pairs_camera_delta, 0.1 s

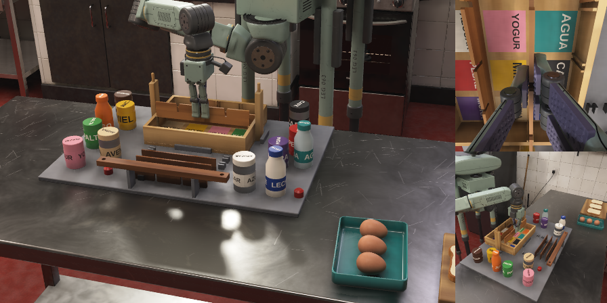R -68 -107 1844, 3 89 46, -30 44 -84, 3. Base. Camera 1738, -3 -88 -47

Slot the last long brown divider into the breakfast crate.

position x=+0 y=+13 z=+7 grip=-3 | base forward=+0 left=+0 turn_left=+0.0
